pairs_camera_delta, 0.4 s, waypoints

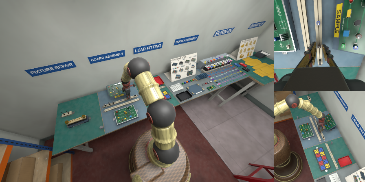R -103 62 1075, 0 61 79, -38 -73 56, 25. Base. Camera 1745, 0 -61 -79

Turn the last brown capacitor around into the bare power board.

position x=+0 y=+5 z=+7 rotation rx=+0.0 ry=+0.4 rz=+0.4 grip=-16 | base forward=+0 left=+0 turn_left=+0.0
